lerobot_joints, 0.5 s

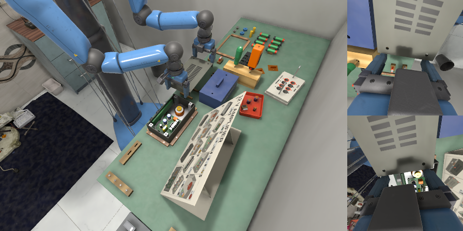R joints -40 10 87 -1 -98 -52, 398 48 107, 0 -2 -100, 100 3 0, 94. L joints 14 -5 105 -2 -100 -102, 391 302 111, -1 4 -100, -100 -3 1, 94. Torso joints 816. Base. Camera 785 -396 780, -39 39 -83, 80 59 -9
{"right_j1.pos": -40.2, "right_j2.pos": 9.6, "right_j3.pos": 87.3, "right_j4.pos": -1.0, "right_j5.pos": -97.8, "right_j6.pos": -51.9, "right_grip.pos": 100, "left_j1.pos": 14.0, "left_j2.pos": -5.5, "left_j3.pos": 105.4, "left_j4.pos": -2.4, "left_j5.pos": -99.7, "left_j6.pos": -102.4, "left_grip.pos": 100, "t1.pos": 816.4, "forward.pos": 0.0, "left.pos": 0.0, "turn_left.pos": 0.0}

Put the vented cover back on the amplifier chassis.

{"right_j1.pos": -27.8, "right_j2.pos": 3.6, "right_j3.pos": 98.2, "right_j4.pos": 0.2, "right_j5.pos": -101.6, "right_j6.pos": -63.3, "right_grip.pos": 100, "left_j1.pos": -4.0, "left_j2.pos": -3.8, "left_j3.pos": 106.4, "left_j4.pos": -0.2, "left_j5.pos": -102.5, "left_j6.pos": -84.9, "left_grip.pos": 100, "t1.pos": 816.5, "forward.pos": 0.0, "left.pos": 0.1, "turn_left.pos": 0.0}
